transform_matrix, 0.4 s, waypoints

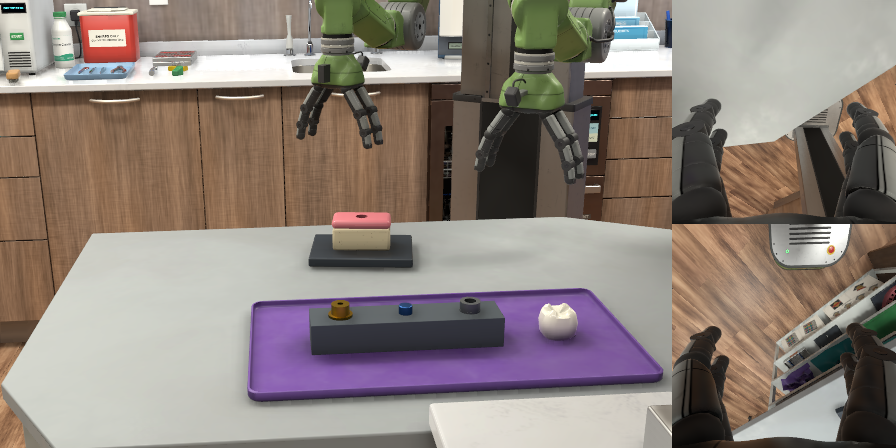R 356 -153 108, 0 0 -100, 0 100 0, 126, tips 18 -74 147, 18 74 147, -18 74 147, -18 -74 147. L 394 233 108, 0 0 -100, 0 -100 0, 126, tips 18 74 147, 18 -74 147, -18 -74 147, -18 74 147. Base. Camera 1650 743 449, -78 -55 -31, -57 82 -1
right matrix: -1.000 0.000 -0.001 0.356 0.000 1.000 0.001 -0.153 0.001 0.001 -1.000 0.108; gripper: 0.126; thumb: 0.018 -0.074 0.147; index: 0.018 0.074 0.147; middle: -0.018 0.074 0.147; ring: -0.018 -0.074 0.147
left matrix: 1.000 0.000 0.000 0.394 0.000 -1.000 0.001 0.233 0.000 -0.001 -1.000 0.108; gripper: 0.126; thumb: 0.018 0.074 0.147; index: 0.018 -0.074 0.147; middle: -0.018 -0.074 0.147; ring: -0.018 0.074 0.147
base: 0.000 0.000 0.000

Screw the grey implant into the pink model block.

right matrix: -1.000 0.000 -0.001 0.357 0.000 1.000 0.000 -0.152 0.001 0.000 -1.000 0.107
left matrix: 1.000 0.000 0.000 0.395 0.000 -1.000 0.001 0.234 0.000 -0.001 -1.000 0.107
base: 0.029 0.064 -0.236
